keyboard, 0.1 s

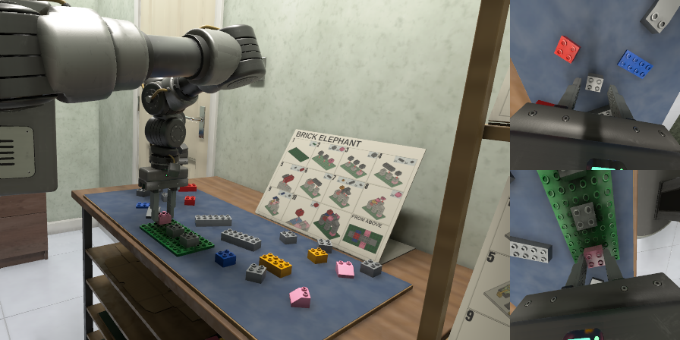R -209 299 843, -1 100 0, -75 0 -66, 31. L -253 287 1081, 1 100 0, -89 1 -46, 50. Base. Camera 1127, 2 19 98, 100 -8 0

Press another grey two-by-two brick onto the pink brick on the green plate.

R> f1 e1 x31 L> a1 f7
